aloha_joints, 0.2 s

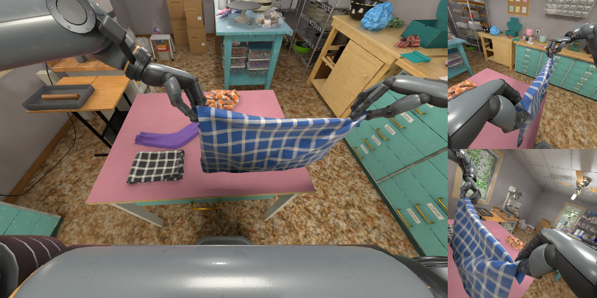R joints -17 59 52 134 109 -78 0, 406 -334 450, 14 39 -91, 82 46 33, 0, tips 14 42 123, 24 51 125, 6 55 126, -13 47 121. L joints 95 93 -72 132 143 -53 21, 393 66 454, -53 -36 -77, -69 70 15, 0, tips 16 -45 120, 24 -57 124, 6 -56 123, -13 -53 121. Torso joints 639. Base. Head 0 54. Camera 123 0 700, 58 0 -81, 0 -100 0
[1.660, 1.625, -1.264, 2.296, 2.488, -0.931, 0.371, 0.00, 0.016, -0.045, 0.120, 0.024, -0.057, 0.124, 0.006, -0.056, 0.123, -0.013, -0.053, 0.121, -0.297, 1.026, 0.902, 2.343, 1.903, -1.361, 0.000, 0.00, 0.014, 0.042, 0.123, 0.024, 0.051, 0.125, 0.006, 0.055, 0.126, -0.013, 0.047, 0.121, 0.639, 0.000, 0.000, 0.000, -0.001, 0.949]

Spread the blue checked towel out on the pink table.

[1.631, 1.669, -1.271, 2.387, 2.471, -0.878, 0.376, 0.00, 0.021, -0.069, 0.107, 0.023, -0.039, 0.116, 0.006, -0.049, 0.120, -0.013, -0.053, 0.121, -0.359, 0.942, 0.937, 2.397, 1.902, -1.390, -0.038, 0.00, 0.022, 0.077, 0.105, 0.022, 0.029, 0.114, 0.006, 0.041, 0.119, -0.013, 0.048, 0.121, 0.639, 0.000, 0.000, 0.000, -0.001, 0.947]
